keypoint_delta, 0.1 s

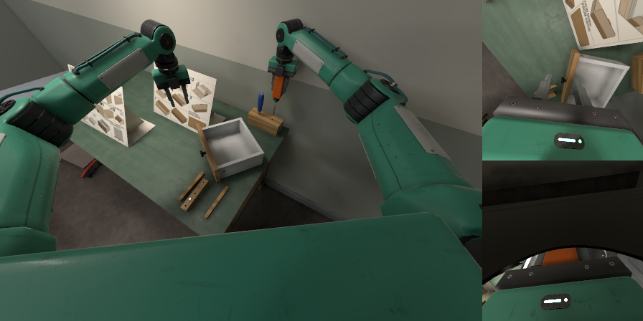R 171 422 682, 1 100 -1, 89 -2 -46, 42. L -241 391 546, -3 100 -1, 92 3 40, 44. Base. Head -6 55. Camera 669, 0 83 56, 100 0 0

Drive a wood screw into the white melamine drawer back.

R496490488508501495491501504 L500500500 B500500500
